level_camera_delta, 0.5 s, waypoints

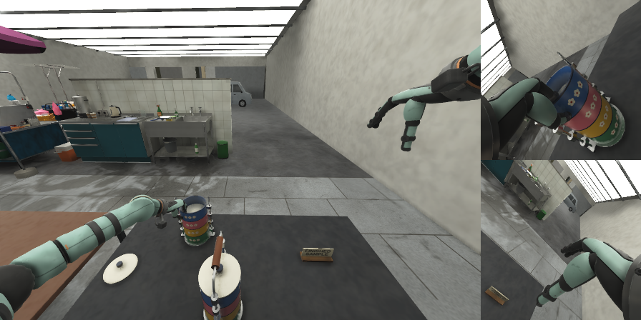R 318 98 337, 0 98 21, 2 -21 98, 81, tips 13 -10 103, 18 89 104, 3 90 105. L -251 520 532, 14 96 23, -51 27 -82, 1, tips 12 -27 103, 19 -40 105, 5 -42 104. Base. Camera 696, 0 43 90, 100 0 0

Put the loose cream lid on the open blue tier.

R499500500501500500500t500500500i500500500m500500500 L500499499500500500534t501512501i501477500m500480501 B500500500
